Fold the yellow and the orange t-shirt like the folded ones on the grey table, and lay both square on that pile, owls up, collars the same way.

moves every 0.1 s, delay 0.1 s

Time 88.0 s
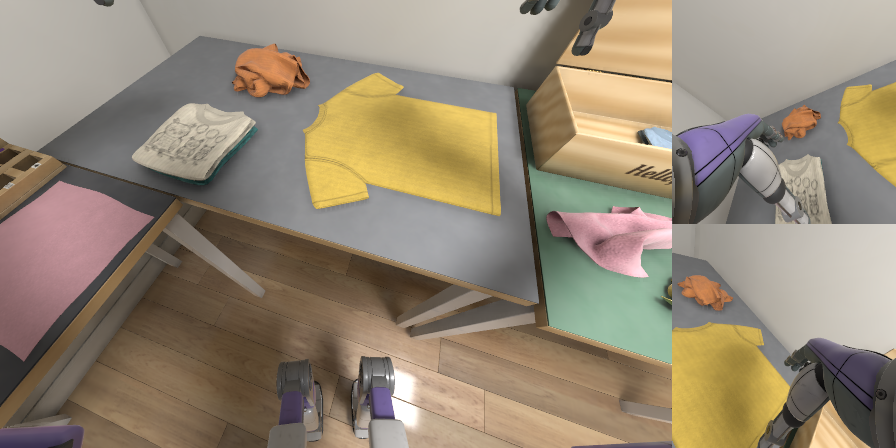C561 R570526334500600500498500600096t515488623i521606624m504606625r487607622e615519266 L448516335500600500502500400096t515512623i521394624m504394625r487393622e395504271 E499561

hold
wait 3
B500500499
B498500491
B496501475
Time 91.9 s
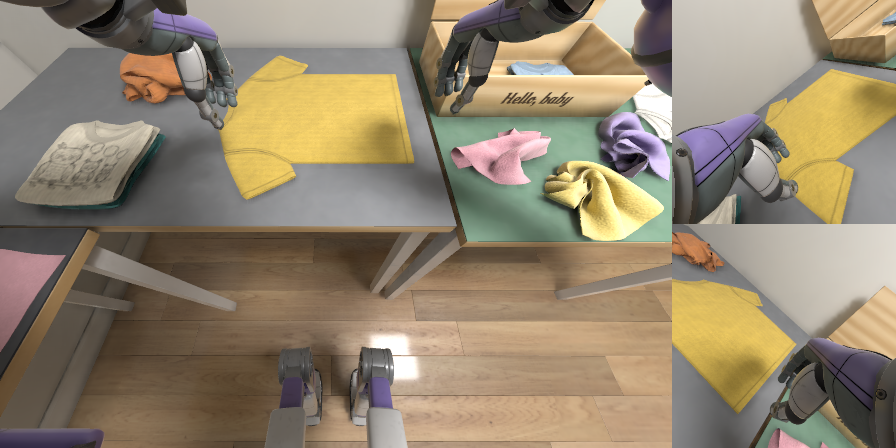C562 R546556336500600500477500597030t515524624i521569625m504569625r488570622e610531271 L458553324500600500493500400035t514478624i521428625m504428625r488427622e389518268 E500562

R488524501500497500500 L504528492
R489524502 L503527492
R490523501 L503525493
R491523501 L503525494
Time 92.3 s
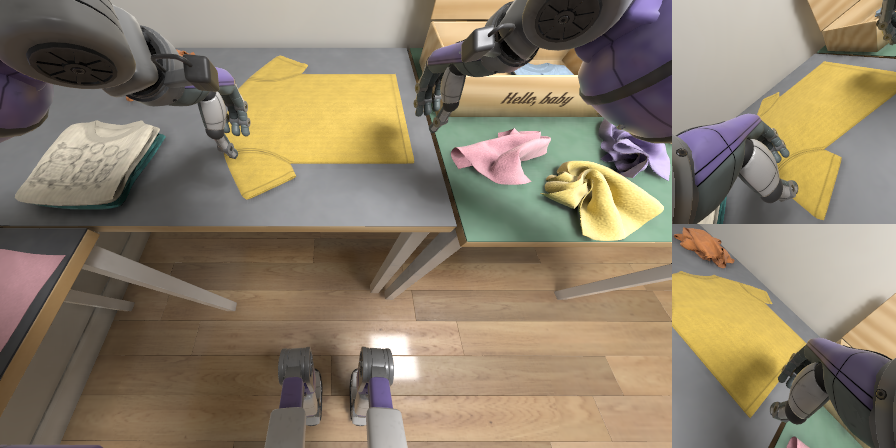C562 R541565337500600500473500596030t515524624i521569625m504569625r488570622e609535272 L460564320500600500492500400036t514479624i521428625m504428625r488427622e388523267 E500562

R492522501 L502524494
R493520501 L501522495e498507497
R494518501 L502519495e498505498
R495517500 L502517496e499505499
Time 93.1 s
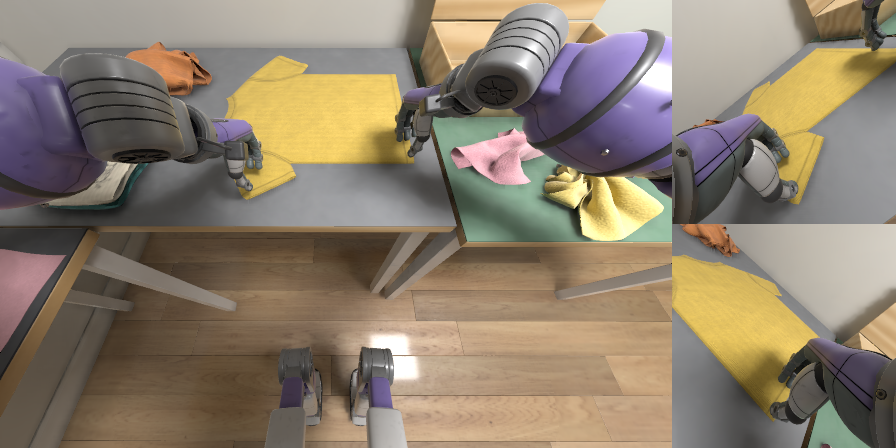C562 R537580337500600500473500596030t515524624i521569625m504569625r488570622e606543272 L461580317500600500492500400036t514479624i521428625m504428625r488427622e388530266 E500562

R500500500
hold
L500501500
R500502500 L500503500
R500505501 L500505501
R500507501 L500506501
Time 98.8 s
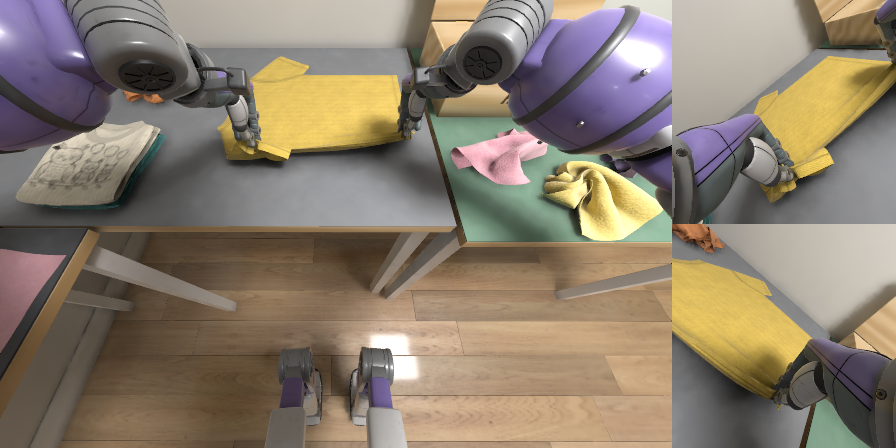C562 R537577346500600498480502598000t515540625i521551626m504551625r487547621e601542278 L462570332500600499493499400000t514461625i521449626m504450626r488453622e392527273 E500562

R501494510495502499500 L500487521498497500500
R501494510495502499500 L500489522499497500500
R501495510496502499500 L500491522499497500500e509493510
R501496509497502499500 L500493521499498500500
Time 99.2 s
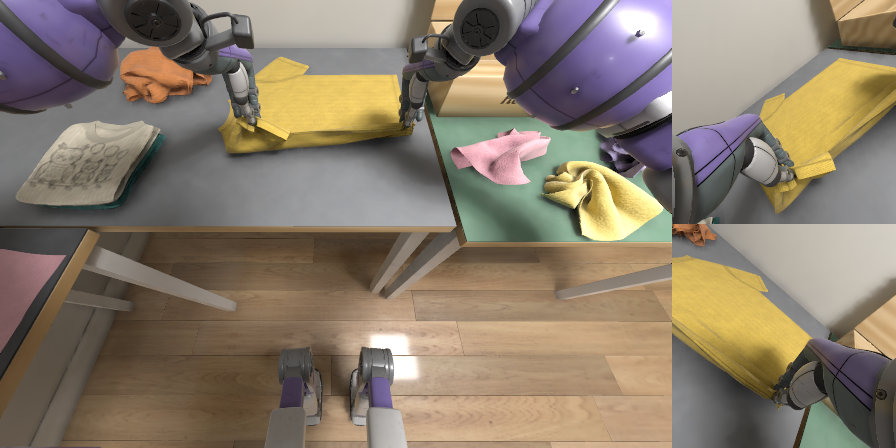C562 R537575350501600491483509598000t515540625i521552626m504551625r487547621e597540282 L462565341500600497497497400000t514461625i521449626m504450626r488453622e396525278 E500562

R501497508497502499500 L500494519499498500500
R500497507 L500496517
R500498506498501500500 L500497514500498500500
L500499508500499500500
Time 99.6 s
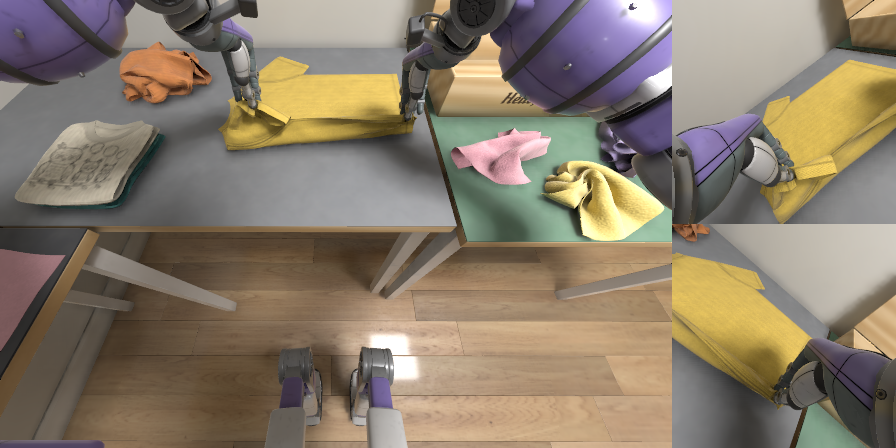C562 R537573353502599488485512598000t515540625i521552626m504551625r487547621e594538285 L462563349500600495500495400000t514461625i521449626m504450626r488453622e400523281 E500562

R501500502
hold
hold
L500500500
hold
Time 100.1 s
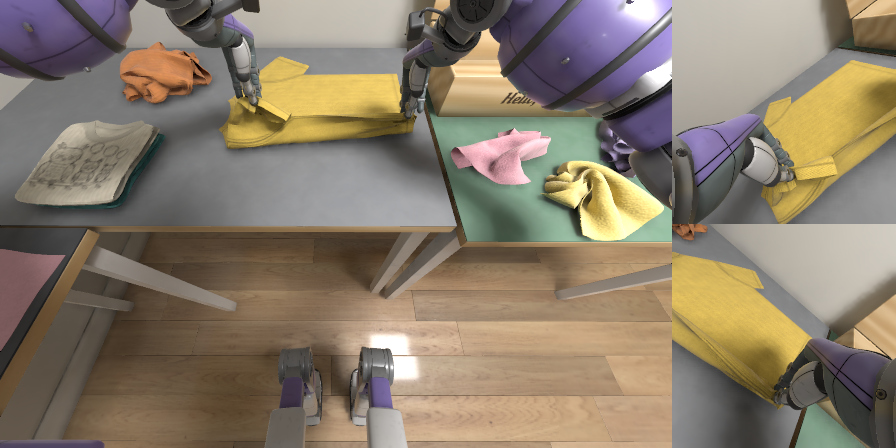C562 R538573354502599487486513598000t515540625i521552626m504551625r487547621e594538285 L462563350500600495500495400000t514461625i521449626m504450626r488453622e401523282 E500562

hold
R500501501498501500500 L500501505499499500500
R500502502497501500500 L500502510497499500500
R499502504496501499500 L500503514496498500500
R500503505496502499500 L500504515496498500500
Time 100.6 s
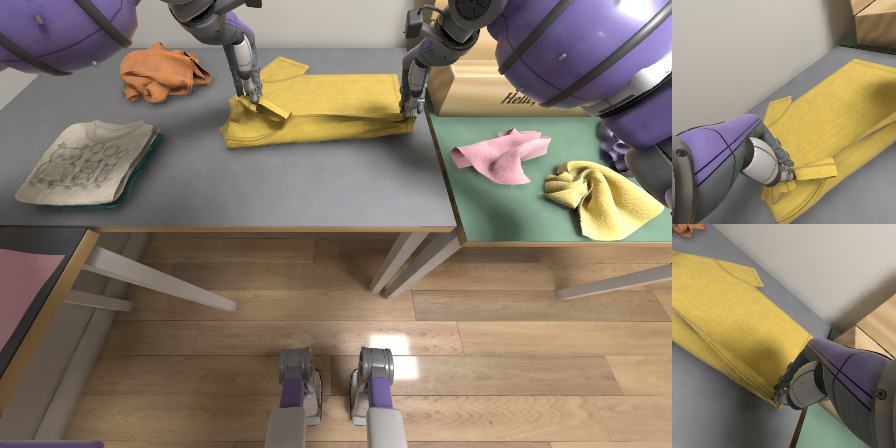C562 R538574354502599484487516598000t515540625i521552626m504551625r487547621e593538286 L462563352500600492501492400000t514461625i521449626m504450626r488453622e403523284 E500562

R500503505495502499500 L500505517496498500500
R501504505494502499500 L500506519495497500500
R501505506494503499500 L500508520495497500500
R500506506494503500500 L500509520495497500500
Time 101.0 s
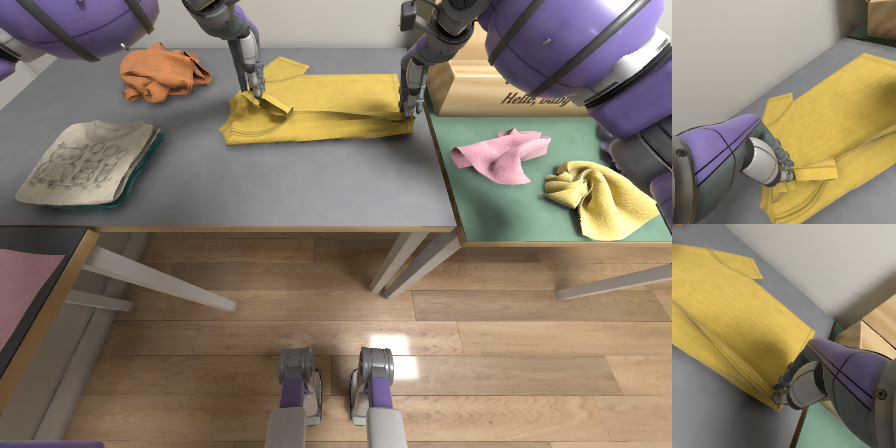C562 R538575356503597476490524597000t515540625i521552626m504551625r487547621e589537289 L462565360501599485505485401000t514461625i521449626m504450625r488453622e409523288 E500562

R500506505493503500500 L500510519495497500500
R500505504493502499500 L500511518494497499500e521498512
R500506504493503499500 L500513518494497499500e522499511
R500506504494503499500 L499513517495498500500
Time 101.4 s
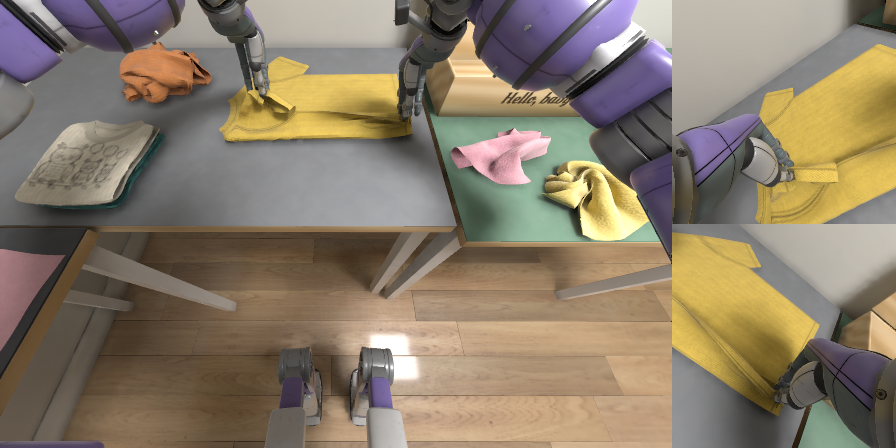C562 R538577358502594467494533594000t515540625i521552626m504550625r487547621e584536292 L462570367503597477509477403000t514461625i521449626m504450625r488453622e417523293 E500562

R500507503494503500500 L500515515496498500500
R501507502494502500500 L500516513496498500500
R501506502495502500500 L500515512496498499500
R501505502496502500500 L500514510496498499500
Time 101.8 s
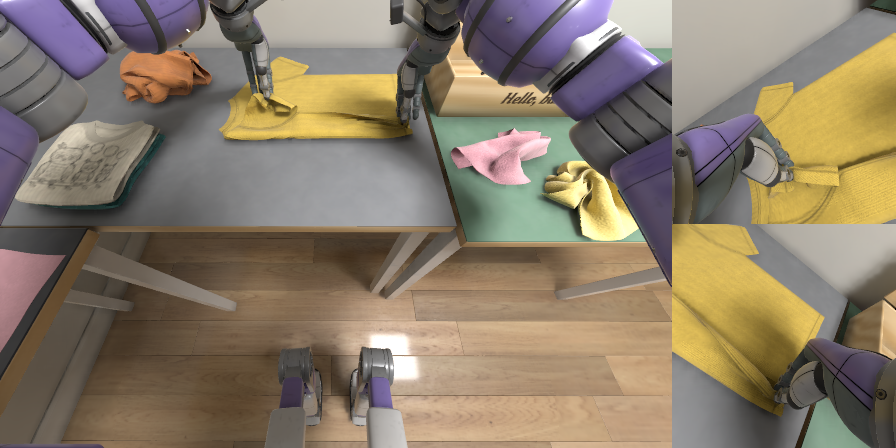C562 R538580359501591458497542591000t515541625i521552626m504550625r487547621e579536294 L462576373504595470512470405000t514461625i521449626m504450625r488453622e426525297 E500562

R500505501496502500500 L500512508497499500500
R500504501496501499500 L500510506498499500500
L500506504
hold
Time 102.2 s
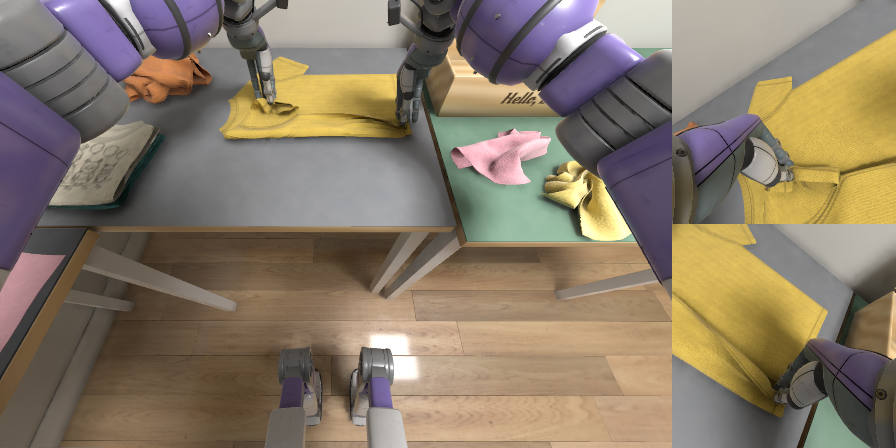C562 R538582359500588453500547588000t515541625i521552626m504550625r487547621e576536295 L462580376505594466513466407000t514461625i521449626m504450625r488453622e434527299 E500562

hold
R500500500
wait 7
R500500501502500501500t503530485i498481491m501494496r500502501 L500500501501500500500t505469485i498519491m501507495r500498500
R500500502504500501500t502512494i499496497m500505499r499511502 L500500502502500501500t503487494i500503498m501496499r500493500
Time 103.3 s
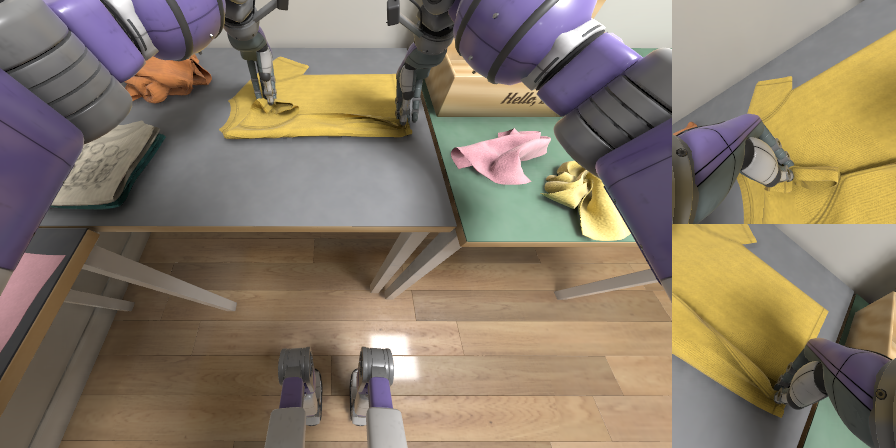C562 R538582359501588453499547588000t515541625i521552626m504550625r487547621e576536295 L462581376505594467513466407000t514461625i521449626m504450625r488453622e435527299 E500562

R500500502506500500500t500489499i500512500m500517501r499524502 L500500502503500501500t501509499i500485500m500482501r499481502
R500499502506500500500t500481500i500517500m500514500r500517500 L500500503503500500500t501518500i499480500m500479501r500481500
R501499502506500500500t501478501i500517500m500516501r501508499 L500501503504500500500t501522501i499480499m500484500
R500500502505500500500t500489500i500510499m500509500r501505499 L500500503504500501500t500512500i500490499m500494499r501492499
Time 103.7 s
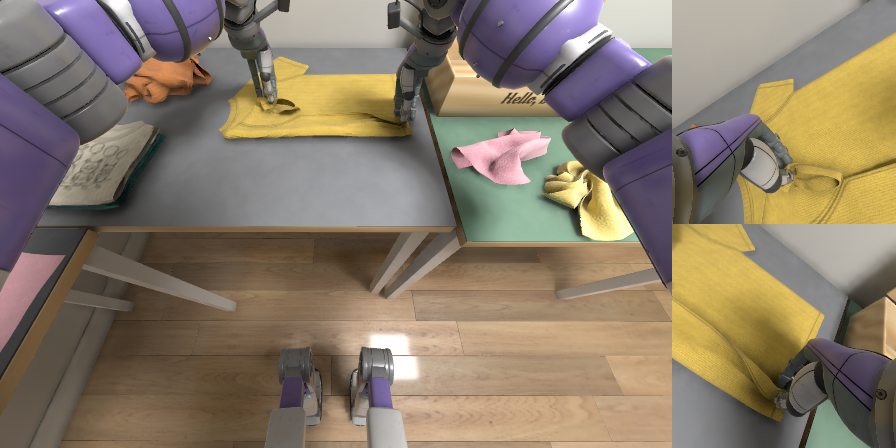C562 R538582360500591460499540591015t515533624i521562626m504564625r487566623e578537294 L462581377504595470514470406017t515468624i521437626m504434626r487436623e434527299 E500562

R500500502505500500500t500497500i500503499m500504500 L500500502503500501500t500503500i500497500r500495500
R500500502506500500500 L500500502503500500500
R500499502506500500500 L500500503504500500500i500501500
R500499502505500500500 L500500503504500501500
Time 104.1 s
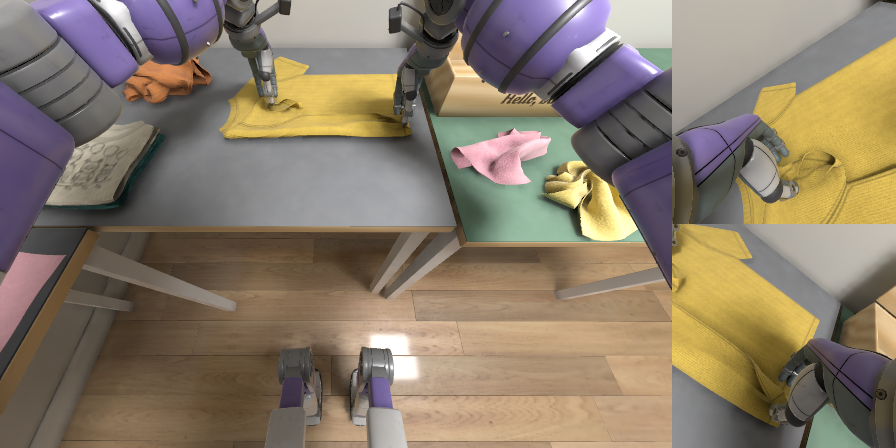C562 R538581361500594467499533594035t515522624i521571625m504572625r488571622e581537293 L462581378504597475514474404037t515479624i521427625m504428625r488428622e432528298 E500562

R500499502505500500500 L500500502503500501500
R500500502506500500500 L500501502503500500500
R500500502506500500500 L500500503503500500500
R500500502505500500500 L500500503503500500500
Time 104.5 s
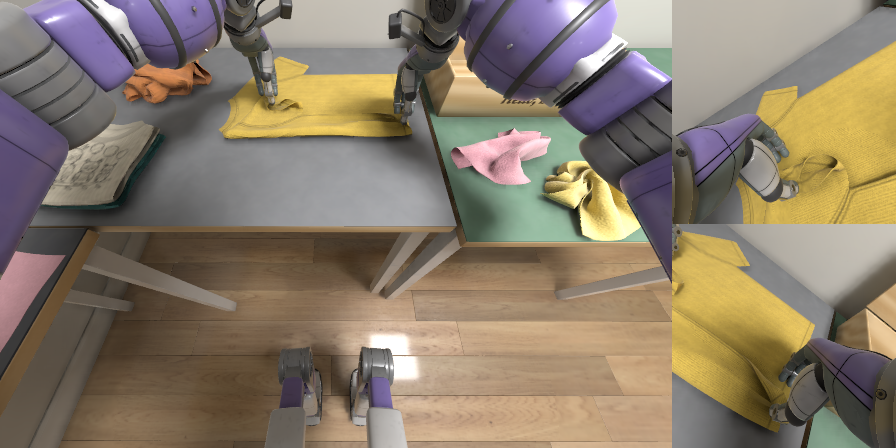C562 R538581363500597475499525597034t515522624i521571625m504571625r488571622e583538291 L462581379503598480514480403036t515479624i521428625m504428625r487428622e430528298 E500562

hold
L500500500501500500500
hold
hold
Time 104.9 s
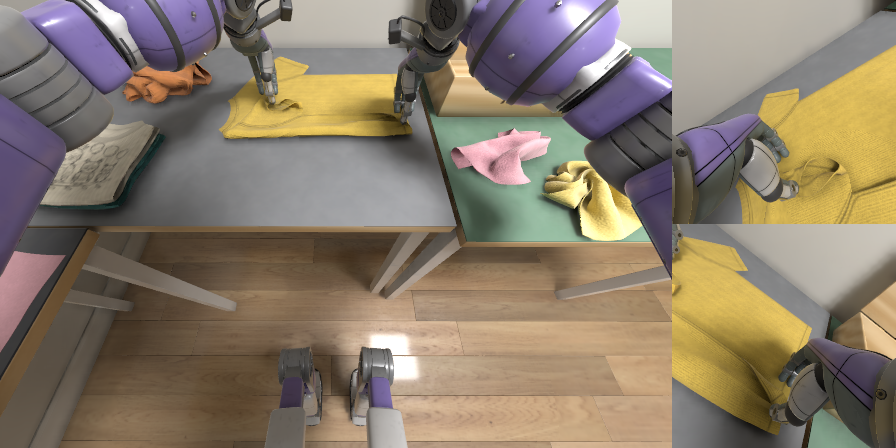C562 R538581363500598479499521598034t515522624i521571625m504571625r488571622e585539291 L462581380503598482514482403036t515479624i521428625m504428625r487428622e429528297 E500562

R500500500502500500500t500503500i500498500m500498500r500498499 L500500501502500501500
R500501500504500500500t500505499i500499500m500499500r500495499 L500501501503501501500
R500501500505500500500t500509499i500497500m500499500r500496500 L500501502504501500500
R500501501505500501500t500501500i500501500r500499500 L500501503505502500500
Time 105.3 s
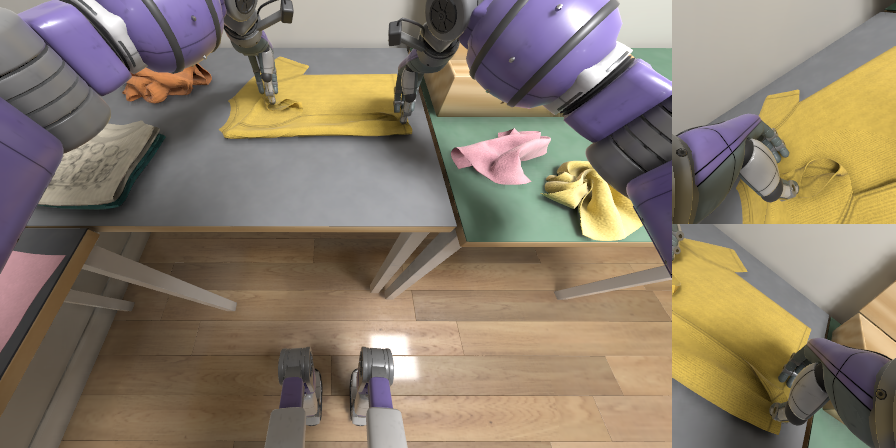C562 R538581363500598482499518598031t515524624i521570625m504570625r488569621e586539290 L462581381502599485514485402036t515479624i521428625m504428625r487428622e428529297 E500562

R500501503506500500500t500503500i500498500m500499500r500498500 L500501505507502501500
R500501504507501500500t500496500i500500501r500503500 L500502506507502501500
R500501506508500500500t500497500 L500501507507502501500
R500501507508500500500 L500501508508503501500
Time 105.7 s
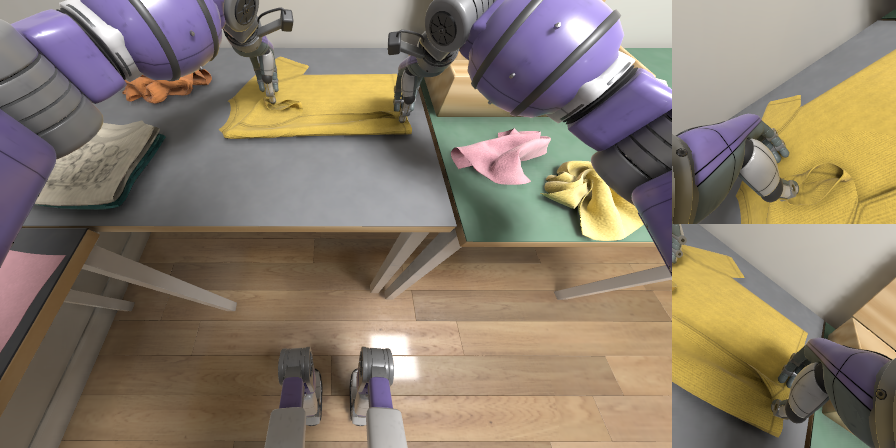C562 R538582365500600490500510600026t515528624i521569625m504569625r488567621e588541289 L462581383501600493511493401036t515479624i521428625m504428625r487428622e426530296 E500562

R500501510508500500500 L501500511508503500500
R500500514507500500500i500500499 L500500515508504500500
R500500520506500500500 L500499518508505500500e505500502
R500499524506500500500 L500500518508505501500
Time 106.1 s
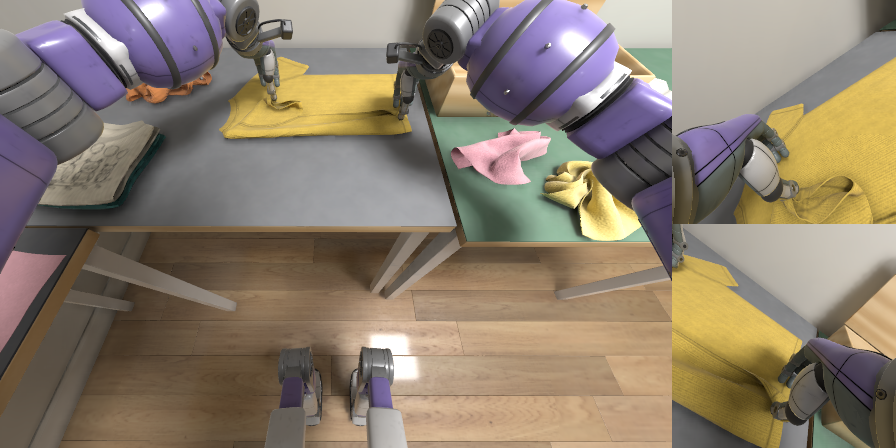C562 R538582369500600501500499600029t515525624i521569626m504569625r488570622e588542288 L462581388500600504507504400036t515479624i521428625m504428625r487428622e425531296 E500562

R500498521505500500500 L500498516507504501500
R499496515504500500500 L500497512506503500500
R499491510503500500500 L500492510505501500500
R498485508503500500500 L500487508503500500500
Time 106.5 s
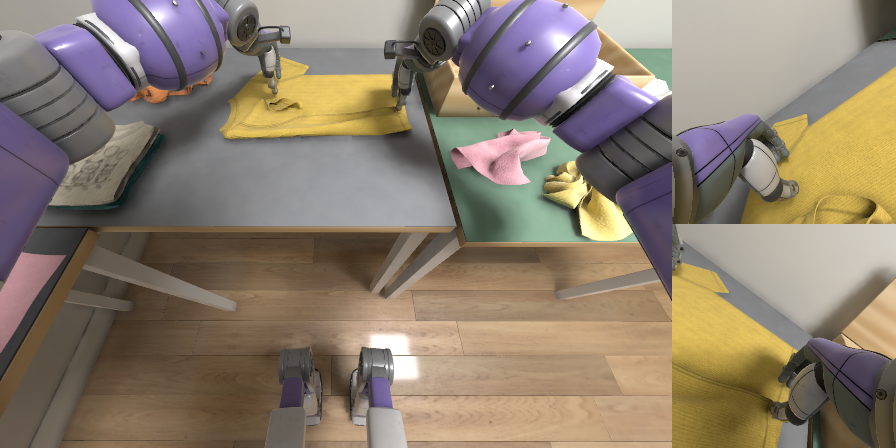C562 R538582378500600507500493600029t515525624i521569625m504569625r488570622e584542290 L462581395500599514501514401036t515479624i521428625m504428625r487428622e428532296 E500562

R498481506503500500500 L501482507503500500500
R498480505503500500500 L500479505
R497479503 L499479504502500500500
R497479502502500500500 L500479503502500500500
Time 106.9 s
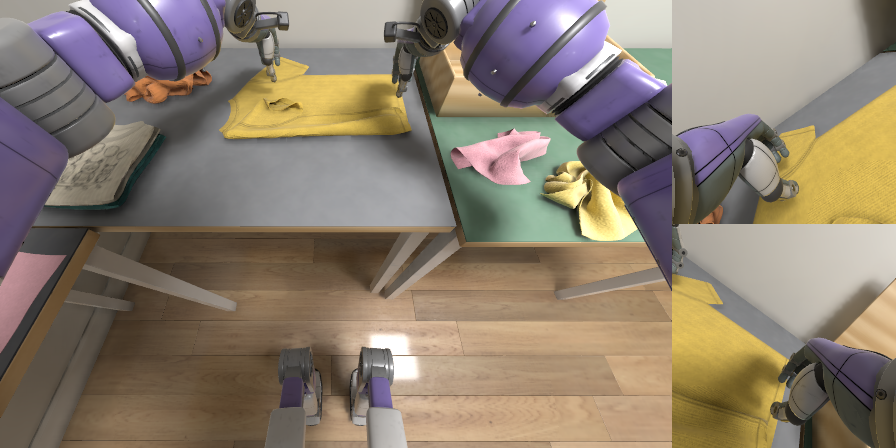C562 R537575381500599512499488599029t515525624i521569625m504569625r488570622e583539291 L462574398500598518500518402036t515479624i521428625m504428625r487428622e429530297 E500562

R498481501 L500481502502500500500
R499484501501500500500 L500484501
R498490500501500500500 L499492500
L500497500
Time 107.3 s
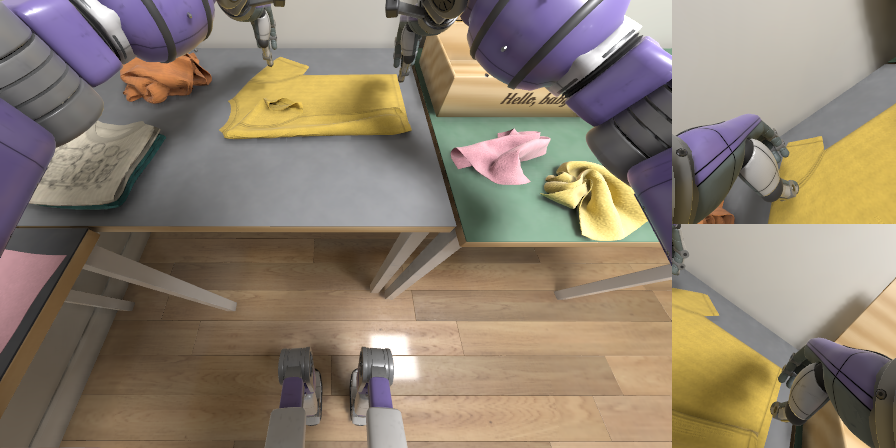C562 R536567381500599514499486599029t515525624i521569625m504569625r488570622e583536292 L462567399500598520500520402036t515479624i521428625m504428625r487428622e428527297 E500562

R500500500
hold
L500500499501500500500
L500501492502500500500
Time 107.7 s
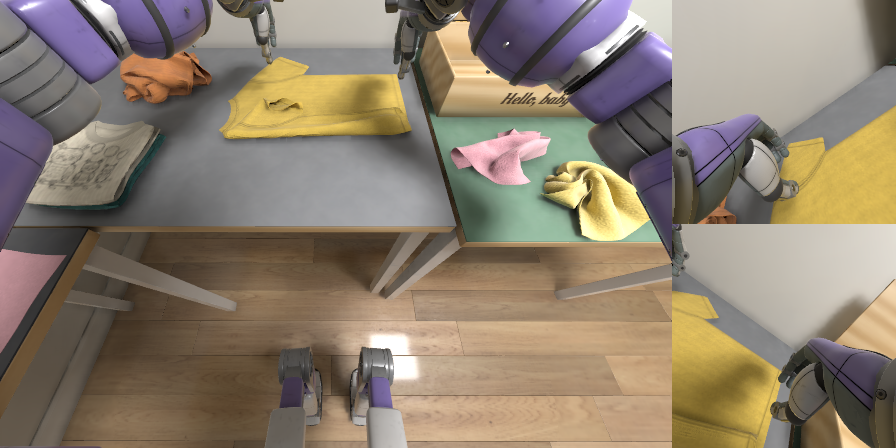C562 R536566381500599514500486599029t515525624i521569625m504569625r488570622e583535292 L462566399500598520500520402036t515479624i521428625m504428625r487428622e428526297 E500562

L500502485502500500500e479499492
L501502478503500500500
L502503475504500500500
L502506472504500500500
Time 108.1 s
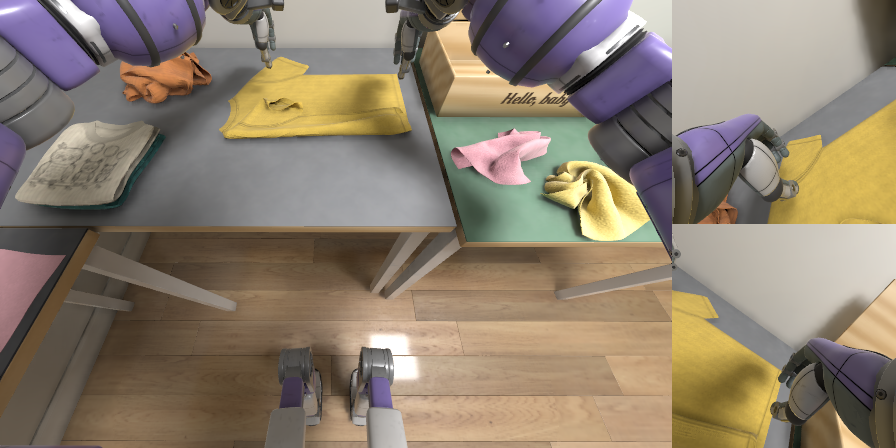C562 R536566381500599514500486599029t515525624i521569625m504569625r488570622e583535292 L462566393500597524500524403036t515479624i521428625m504428625r487428622e421526295 E500562

L501508471504500500500
L501510472504500500500
L502512474505500499500
L502514476504500499500e484508488
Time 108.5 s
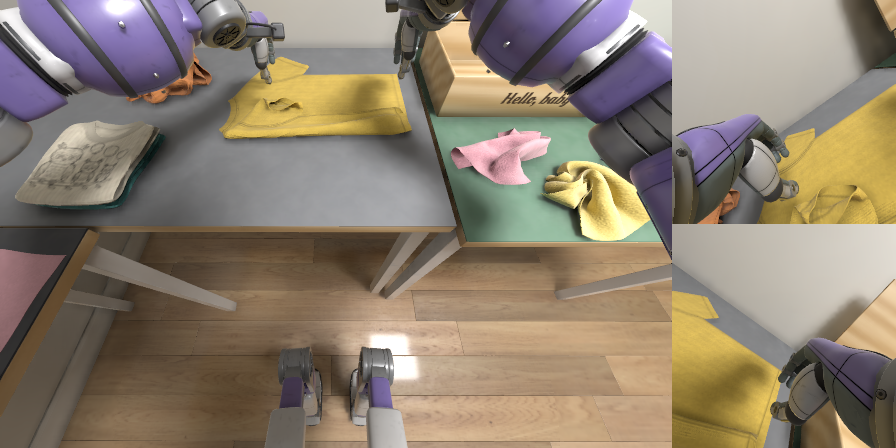C562 R536566381500599514500486599029t515525624i521569625m504569625r488570622e583535292 L463569382499595530500530405036t515479624i521428625m504428625r487428622e411529289 E500562

L502515479502500500500
L502517482
L501520485
L501519489
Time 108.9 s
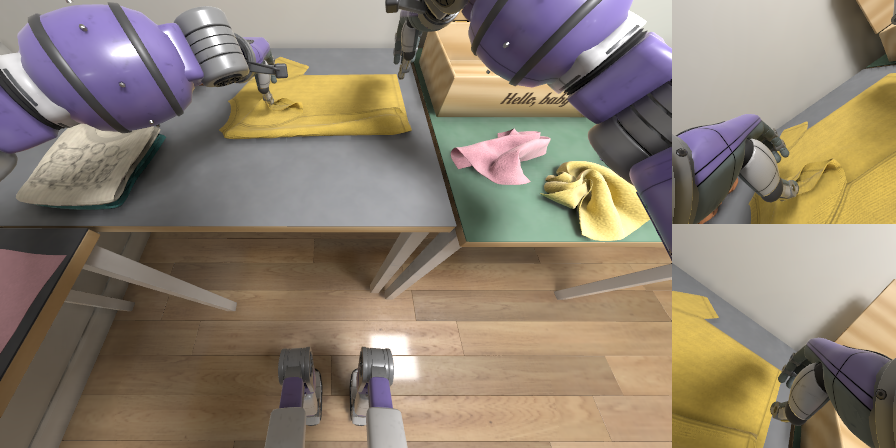C562 R536566381500599514500486599029t515525624i521569625m504569625r488570622e583535292 L463575373500594534501534406036t515479624i521428625m504428625r487428622e406533285 E500562

L500517493
L500510500
L500504505
L500500510
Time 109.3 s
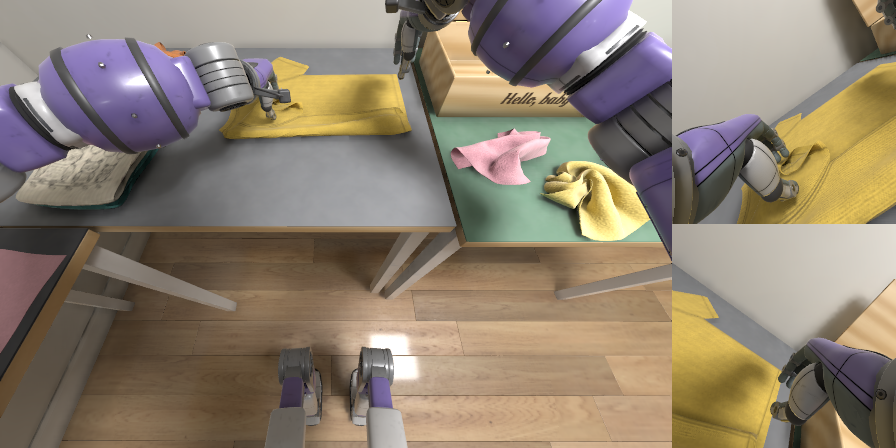C562 R536566381500599514500486599029t515525624i521569625m504569625r488570622e583535292 L464582370500594534501534406036t515479624i521428625m504428625r487428622e405537283 E500562

L500499512
L500500514
L500500516e508498506
L499500517e509497507
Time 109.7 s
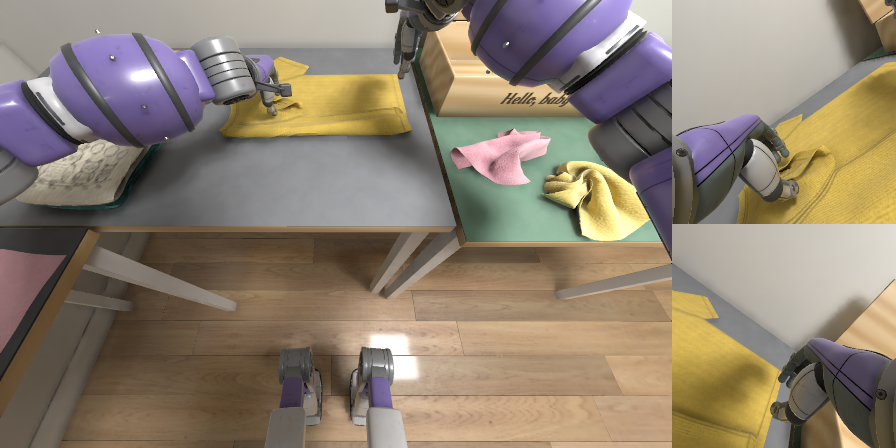C562 R536566381500599514500486599029t515525624i521569625m504569625r488570622e583535292 L464581375500594534501534406036t515479625i521428625m504428625r487428622e407537285 E500562

L499499518e509497507
L499499519e510498507
L499499520e511500506
L498500521e513500507
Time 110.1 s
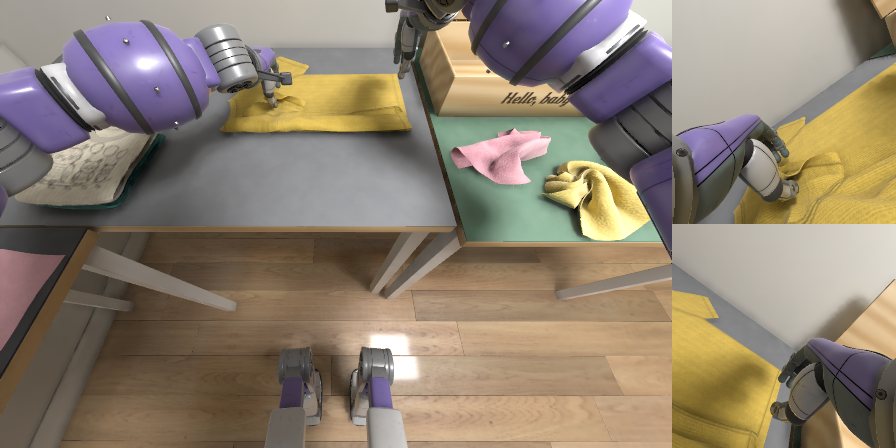C562 R536566381500599514500486599029t515525624i521569625m504569625r488570622e583535292 L463581382500594534501534406036t515479625i521428625m504428625r487428622e411536288 E500562

L498499522501500500500e514498508
L499498521
L499496518500500500500
L499495514498500500500
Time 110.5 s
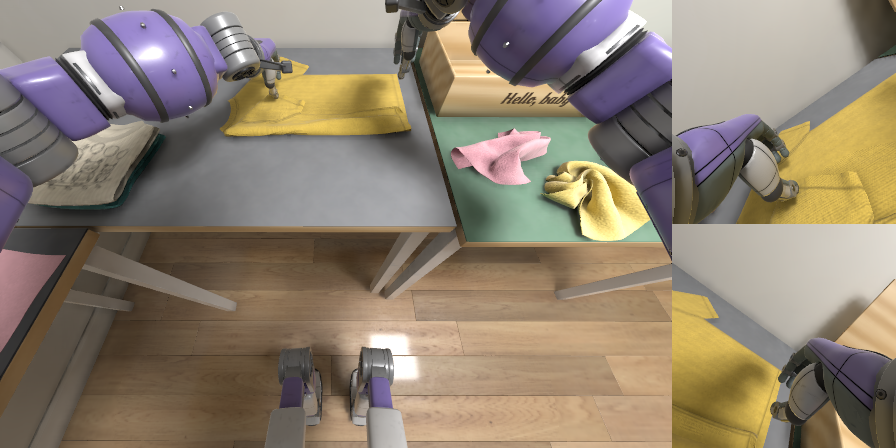C562 R536566381500599514500486599029t515525624i521569625m504569625r488570622e583535292 L462581391500594534501534406036t515479625i521428625m504428625r487428622e417535292 E500562

L498492512497500500500
L499489509496500500500
L500485507495500500500
L500482506495500500500
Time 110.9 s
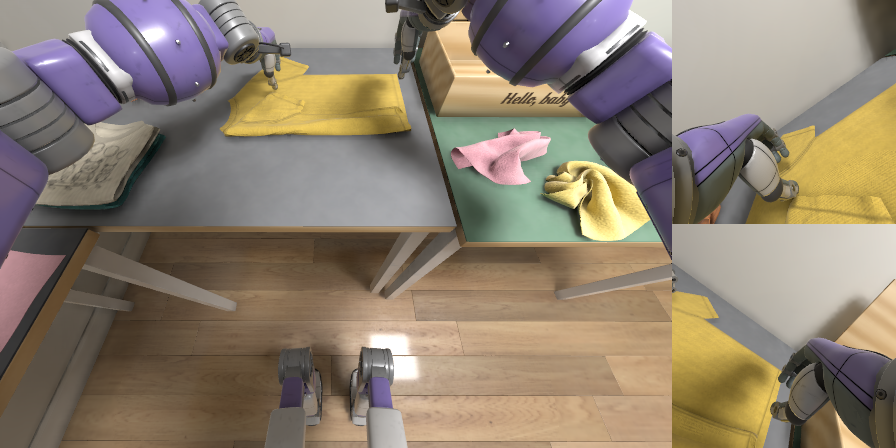C562 R536566381500599514500486599029t515525624i521569625m504569625r488570622e583535292 L462578396500595530501530405036t515479625i521428625m504428625r487428622e422533294 E500562

L500482505496500500500
L499482504497500500500
L499484503497500500500
L500485502497500500500
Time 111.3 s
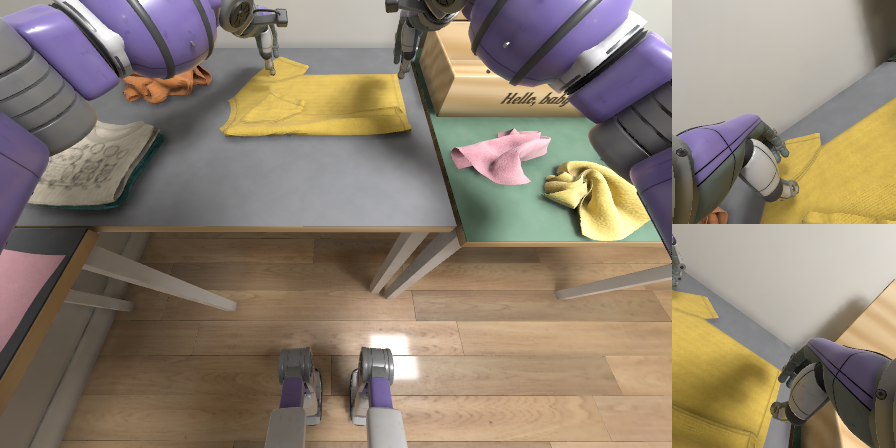C562 R536566381500599514500486599029t515525624i521569625m504569625r488570622e583535292 L462571398500597524500524403036t515479625i521428625m504428625r487428622e426528296 E500562

L500488501497500500500
L500492500
hold
hold
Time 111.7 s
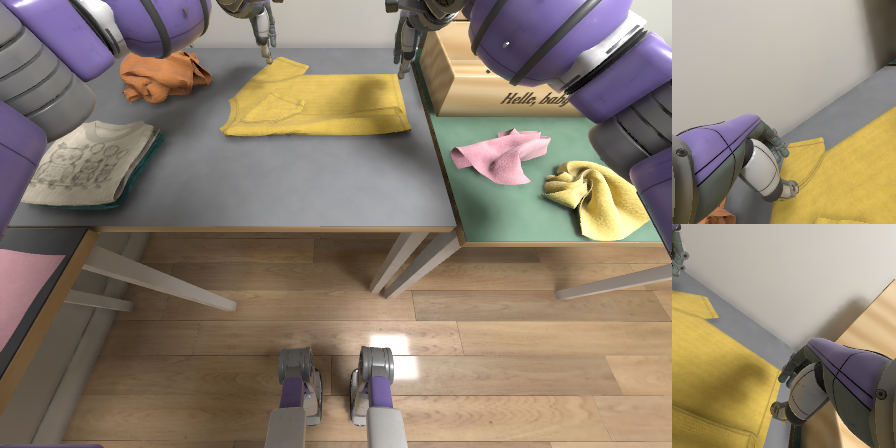C562 R536566381500599514500486599029t515525624i521569625m504569625r488570622e583535292 L462566399500598521500521402036t515479625i521428625m504428625r487428622e428525297 E500562

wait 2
B501500500
B509500500
B523500500
L500502503 B539500500
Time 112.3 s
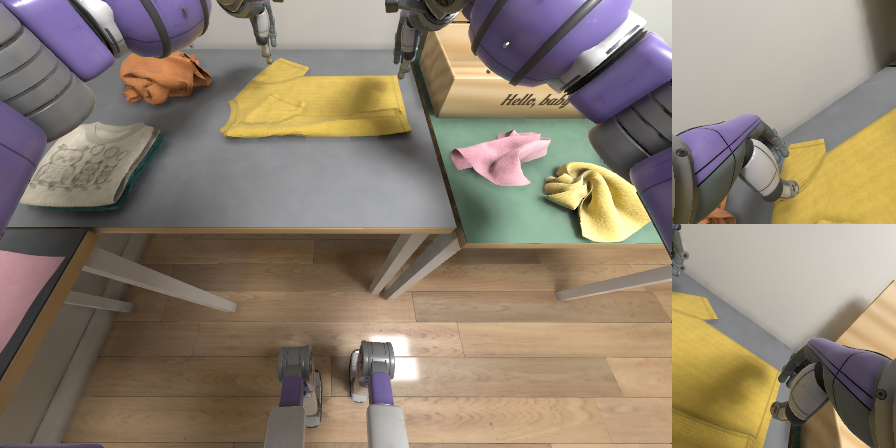C562 R536565382500599515500485599029t515525624i521569625m504569625r488570622e583535292 L462565399500598521500521402036t515479625i521428625m504428625r487428622e428525297 E500562

B551500500
B557500500
B557499500
B550499500
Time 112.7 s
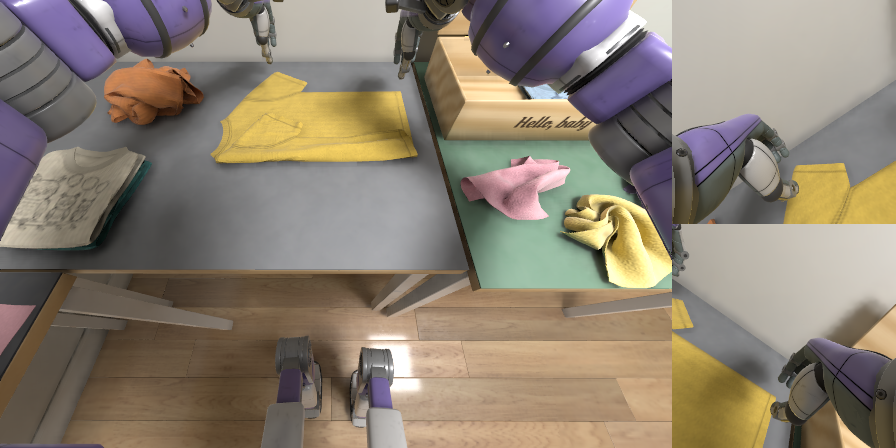C562 R536566381500599514500486599029t515525624i521569625m504569625r488570622e583535289 L462566399500598521500521402036t515479625i521428625m504428625r487428622e428525294 E500562

B539500500
B522500500
hold
hold
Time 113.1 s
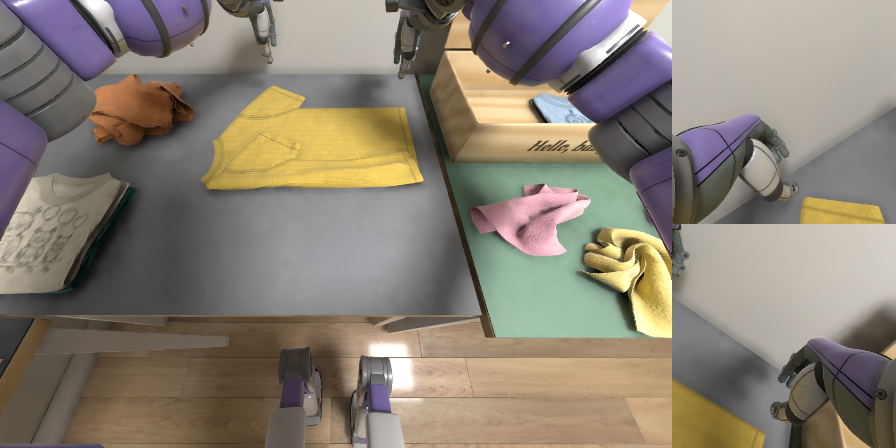C562 R536566381500599514500486599029t515525624i521569625m504569625r488570622e583535291 L462566398500598520500520402036t515479625i521428625m504428625r487428622e428525296 E500562

hold
hold
hold
hold
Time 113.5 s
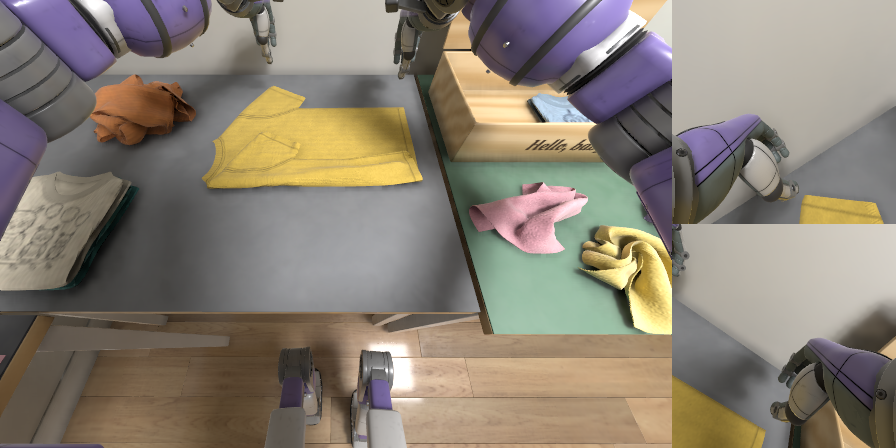C562 R536566381500599514500486599029t515525624i521569625m504569625r488570622e583535292 L462566399500598521500521402036t515479625i521428625m504428625r487428622e428525297 E500562

hold
hold
hold
R500502498499500500500t500503500i500497500m500497500r500497500 L500502498499502500500t500494500i500504500m500504500r500505500
R501504495t500505499m500499500 L500503496498505500500
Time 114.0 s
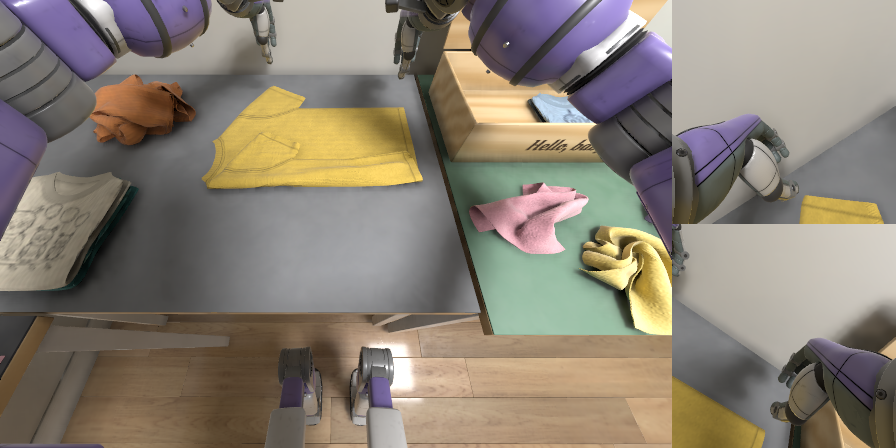C562 R536566381500599514500486599029t515525624i521569625m504569625r488570622e583535292 L462566399500598521500521402036t515479625i521428625m504428625r487428622e428525297 E500562

R501506493498500500500t500500501i500499500m500499500r500498500 L500505495497507501500i500504500m500504500
R501507493498500500500t500503500i500498500m500499500r500499500 L500506495497508501500t500497499i500501500m500501500
R501508493497500500500t501511497i500494498m500496499 L500508495497509501500t501492498i500504499m500502499
R501509492497500500500t500502500i500499500m499500500 L499509494496510501500t500499500i501500500m501500500
